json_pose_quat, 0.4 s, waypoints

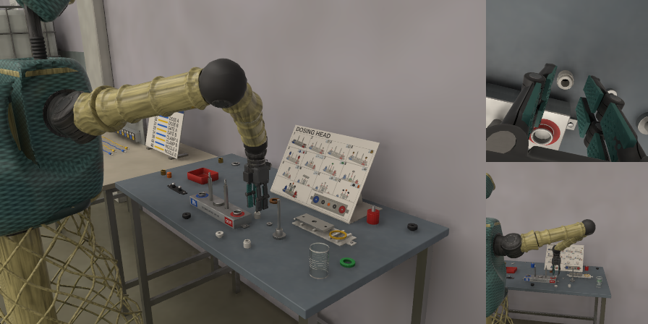R 579 -445 58, 0 0 -100, -8 -100 0, 37. Base. Camera -377 -1515 668, 61 73 -30, 76 -65 -4
{"arm": {"position": [0.579, -0.445, 0.058], "rotation": [0.002, 0.999, -0.039, -0.002], "gripper": 0.037}, "base": [0.000, 0.000, 0.000]}

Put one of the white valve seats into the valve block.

{"arm": {"position": [0.579, -0.443, 0.031]}}
